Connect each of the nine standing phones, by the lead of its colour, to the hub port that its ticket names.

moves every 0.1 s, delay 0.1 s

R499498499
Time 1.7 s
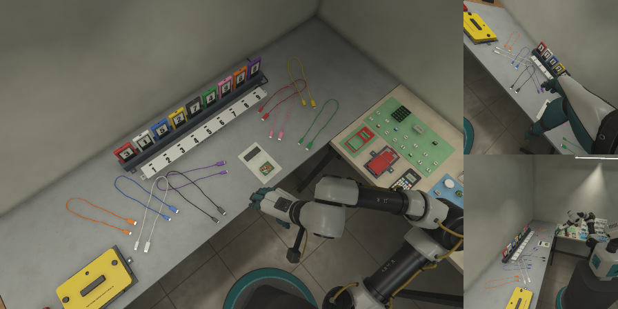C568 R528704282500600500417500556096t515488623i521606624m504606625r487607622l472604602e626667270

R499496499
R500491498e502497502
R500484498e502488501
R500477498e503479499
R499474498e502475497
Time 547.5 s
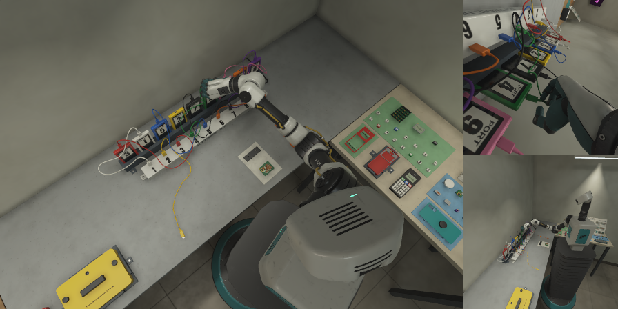C568 R475739421446540574422510438004t517533606i518561608m507543574r490540566l479539560e572731345

R497500496505499493500t500502500i500495500
R499499497502500496500t500498500i500495500
R500498498t500496500i500495500
Rt500498500i500497500
Rt500502499i500498498m499500500r500500499
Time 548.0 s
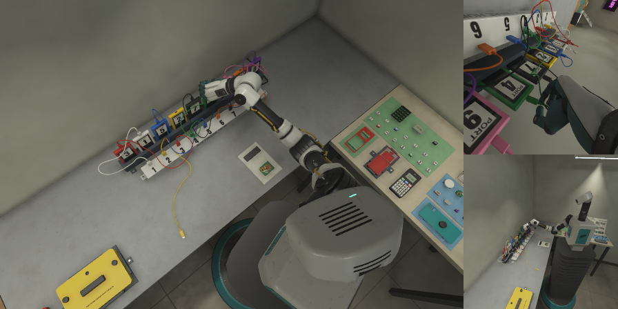C568 R474739420449541576424520438001t517532606i519554608m507543574r490540566l479539560e568733343

R500499499t501506498i501497497m500500497r500500497l500500498
Rt501507498i501496497l501500497
Rt501506498i501496498m500500497r500500497
Ri501496498m500500497r500500497l501501497
Ri501495498m500500497
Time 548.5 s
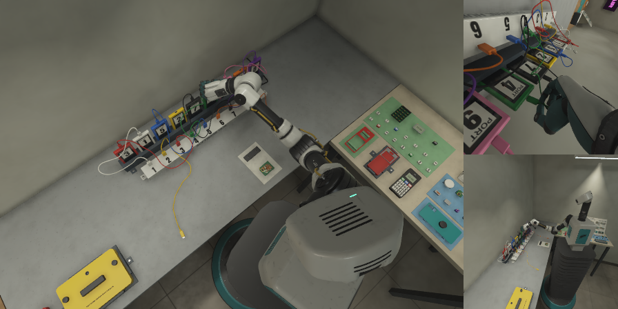C568 R474739420449541576424520438000t518537605i519553607m507543571r491540563l479539557e568733343

Rt501505498m500500497r500500497l500500498
Rm500500497r500500497l500500498
Rm500500497l500500498
R501498499499500502500m500500497r499501497l500501498
R503498501496500506500m500500497l500501498
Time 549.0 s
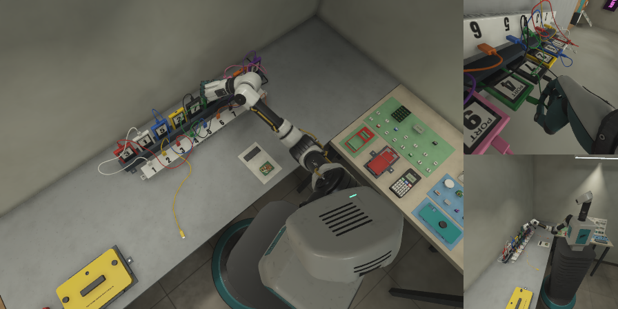C568 R474739420449541576424520438000t518537605i520552607m507544566r491540559l479540553e568733343

R504498502493500509500
R505498502493500510500
R504499501494500508500i500495498m500501499r500502499l500501499
R502500500497500505500
R500503499
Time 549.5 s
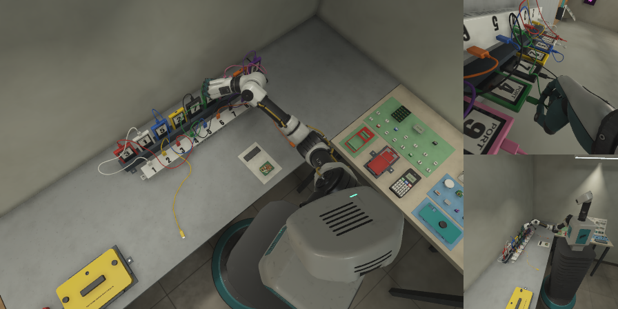C568 R476739421443541572422502437000t518537605i519552607m507544563r490542556l478541551e574730346

R499505498
R499508498
R500511499
R500512499
R501514500
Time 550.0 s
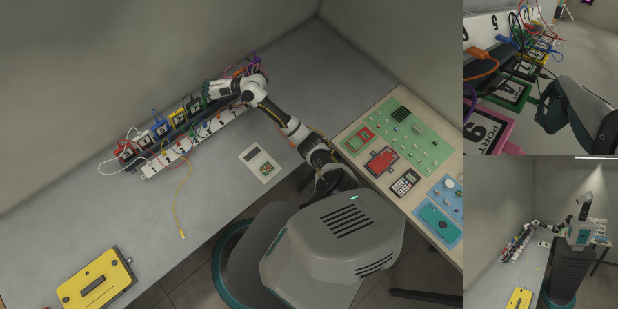C568 R475740421442539572422501437000t517537605i519552607m507544563r490543556l478542551e574731345

R501515500
R501516500
R500517500
hold
hold
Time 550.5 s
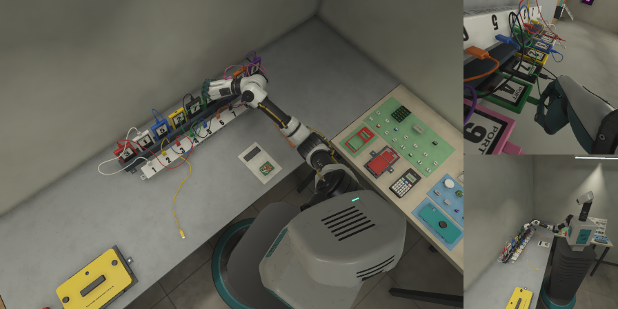C568 R475740421442538572422501437000t517537605i519552607m507544563r490543556l478542551e574731345

R500508499500500499500t501505498
R500500498500500500500t501502499i500499499m500500502r500500502l500499501
R500499499t500497501i499507500m500499507r500499503l500499503
Rt500492502i498512501r500498508l501497506
R499498498t500491502i498511501m500500509r500499505l501498507
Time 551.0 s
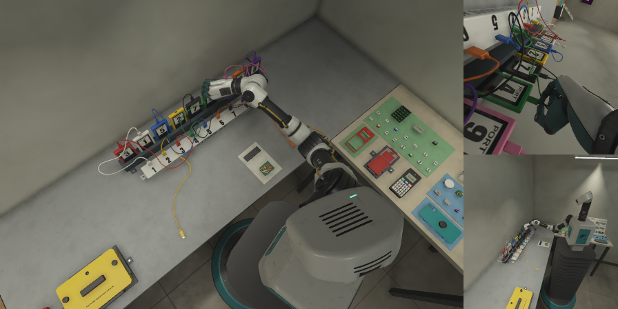C568 R476740421442539572422501437000t517536605i519556607m507544567r490542558l478541553e575731345

R499497496t501494501i499510501
R500496495i500503500r500500502
R503496493r500500502l500500501
R509493489i500498500r500500502
R513489483i500499500r500500502
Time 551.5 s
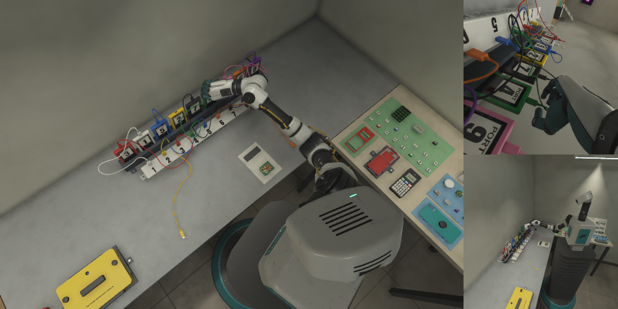C568 R476739419442539572422501437011t518529607i518566608m507544574r490541564l478539559e577731345

R515488480
R514489481r500499501
R509492487
hold
hold
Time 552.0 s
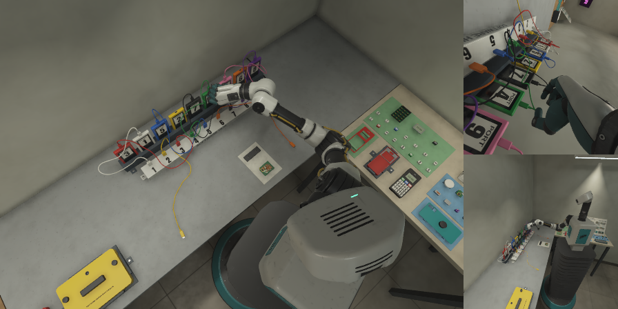C568 R483735411442538572422501437011t518529607i518565608m507544574r490540566l478539559e590727345

hold
Rt499500500
hold
R500499499
hold
R499499499
hold
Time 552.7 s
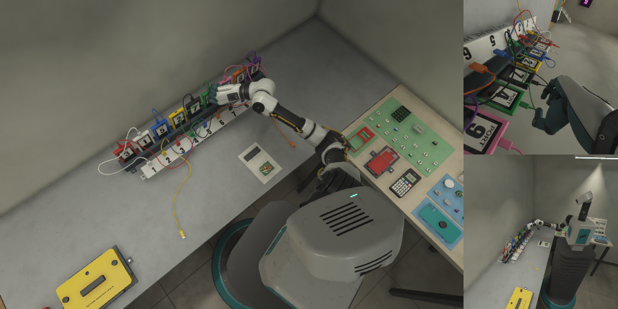C568 R483735412442539572422501437011t517529607i518565608m507544574r490540566l478539559e590727345

hold
hold
R504506488498498497500t500502499i500498499
R509514476495496493500t500504498i500496498m500500498r500501498l501501499
R516521464490495489500t500501499i500499499m499500500r500501500l501500500
R520525457485495485500t500503499i500498499m500500499r500500499l500500499
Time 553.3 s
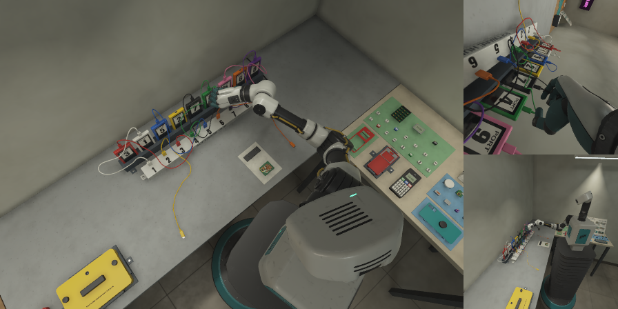C568 R484739407442544569424502435009t517530606i518564607m507544574r490540566l479539559e593727344

R524527453481495482500t500499501i499501501m500500501r500500501l500500501
R526525454479496480500t500501500i500499500
R527522458478498479500t501503499i501496499m500500498r500500498l500501498
R524519462479500480500t500500501i500500501m500500501r500500501l500500501
R519515470484500484500t500499501r500500501l500500501
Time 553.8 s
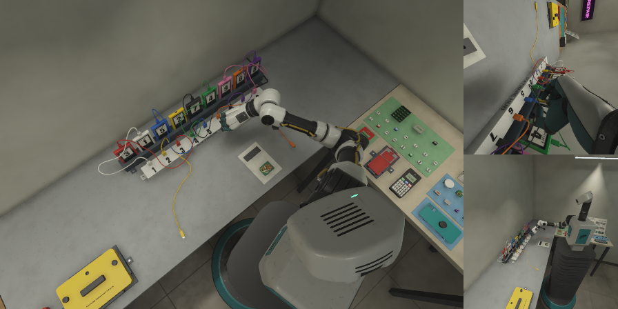C568 R498753384458579545430503429006t517532606i518562607m507544573r490541565l479539559e603721344

R514510479488500489500l500500501
R507504489
R502500496498501498500
hold
R499499499
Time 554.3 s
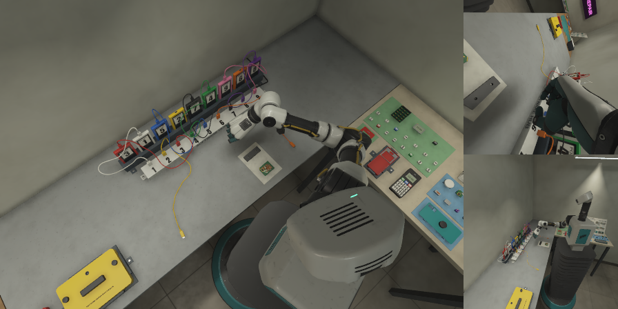C568 R505759374472591530429502429007t517531607i518563608m507544574r490541566l478540559e604720344

hold
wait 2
B499496500
B497490500
B496483500
B494477500
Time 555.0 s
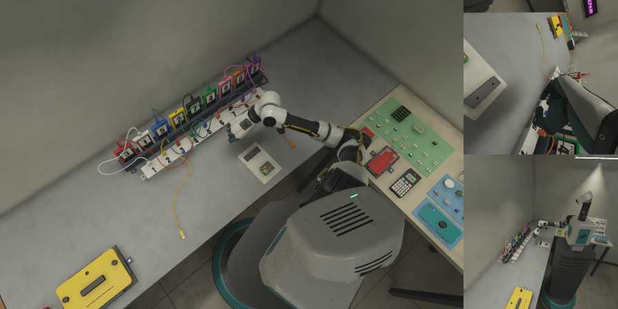C568 R506759375473591530429503429007t517531607i518563608m507544574r490541566l478540559e605720345

B492471501
B491467501
B490464500
B490462500
B490460501
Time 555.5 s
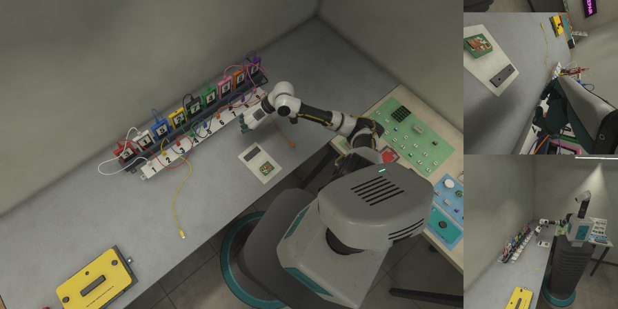C568 R520759386473591530429502429007t517531607i518563608m507544574r490541566l478540559e619720356

B489460501
B489462500
B490464500
B492468500
B493473501
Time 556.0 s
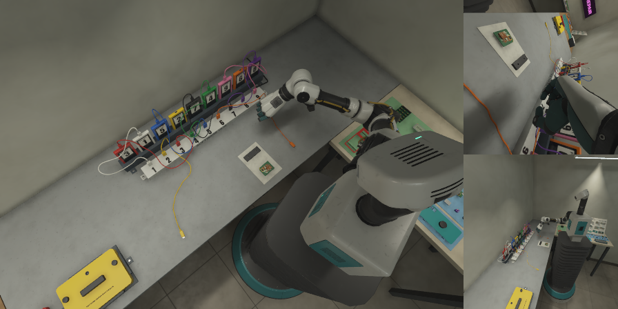C568 R537759400473591530429502429007t517531607i518563608m507544574r490541566l478540559e635720369

B495479501
B496485500
B498492500
hold
hold
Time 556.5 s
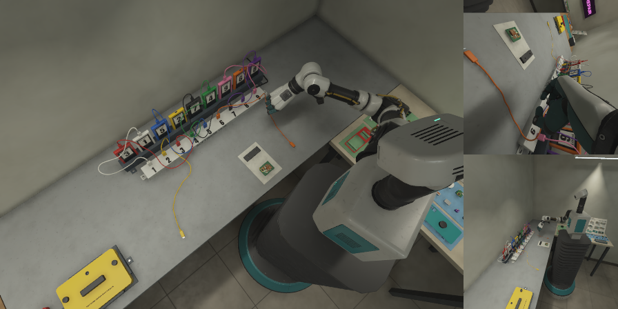C568 R545759406472591530430502429007t517531607i518563608m507544574r490541566l478540559e643721376

hold
hold
hold
hold
hold
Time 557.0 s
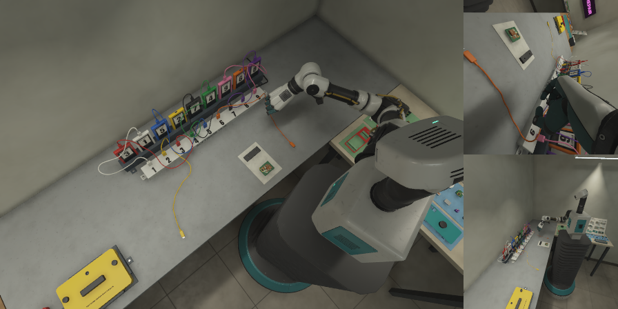C568 R544759406473591530430502429007t517531607i518563608m507544574r490541566l478540559e644720376

hold
hold
R504502492496501496500
R511507484492501492500
R517511476488501488500
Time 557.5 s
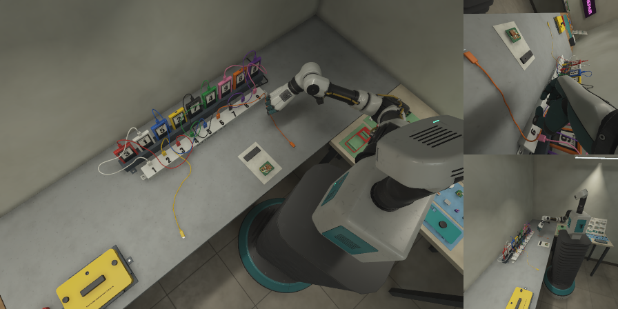C568 R545760405475592528429502429007t517531607i518563608m507544574r490541566l478540559e644720376

R521514470485502486500
R522516467483504485500
R522518467482504485500
R519523472484505487500
R514526480487505489500
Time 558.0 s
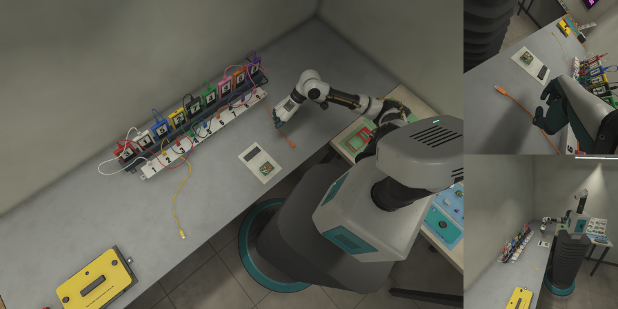C568 R557768389499600503426501432007t517531607i518563608m507544574r490541566l478540559e645723373

R508524488492504493500
R502519495496502497500
R500510498
R499503499
R499499500
